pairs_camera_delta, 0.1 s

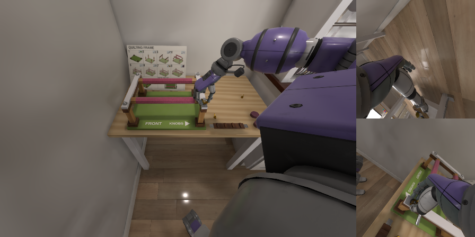R 124 -82 554, 19 63 75, -98 15 13, 18, tips 15 30 124, 24 63 125, 6 64 126, -10 41 66. L -11 886 354, 92 31 25, 33 -94 -4, 96, tips 15 12 123, 21 -106 124, 4 -106 125, -13 -107 122. Base. Head -40 50. Camera 1326, 0 -65 -76

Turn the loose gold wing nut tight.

R: position x=-2 y=-1 z=+0 rotation rx=+0.5 ry=+18.0 rz=+22.1 grip=-1 thumb thumb_x=+1 thumb_y=+1 thumb_z=+0 index index_x=+0 index_y=-1 index_z=+0 middle middle_x=+0 middle_y=-2 middle_z=-1 ring ring_x=+0 ring_y=+0 ring_z=+0 | L: position x=+0 y=+0 z=+0 rotation rx=+0.0 ry=+0.1 rz=+0.1 | base forward=+0 left=+0 turn_left=+0.0
